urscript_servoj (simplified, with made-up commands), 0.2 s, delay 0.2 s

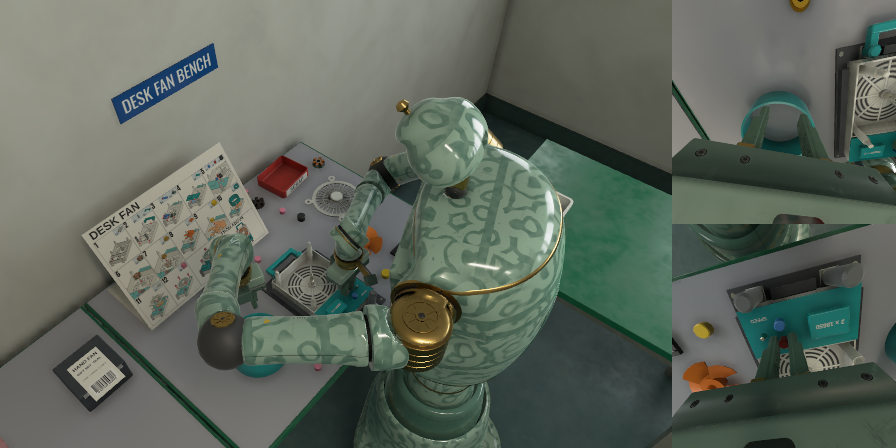R joints 49 21 -80 124 96 -134 -17, 279 -41 59, 1 0 -100, 34 94 0, 13. L joints 99 27 -112 95 112 -81 47, 483 125 110, 0 1 -100, -70 -72 0, 40. Torso joints 330. Base. Camera 35 716 1231, 22 -61 -76, -94 -34 0
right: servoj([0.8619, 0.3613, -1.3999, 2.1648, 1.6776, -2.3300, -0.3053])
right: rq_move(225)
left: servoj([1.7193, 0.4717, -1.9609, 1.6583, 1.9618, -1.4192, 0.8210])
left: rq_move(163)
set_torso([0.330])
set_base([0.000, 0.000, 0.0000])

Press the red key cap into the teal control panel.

right: servoj([0.8560, 0.3623, -1.4001, 2.1626, 1.6688, -2.3266, -0.3114])
right: rq_move(190)
left: servoj([1.7200, 0.4720, -1.9608, 1.6591, 1.9621, -1.4194, 0.8214])
set_base([0.000, 0.000, -0.0001])
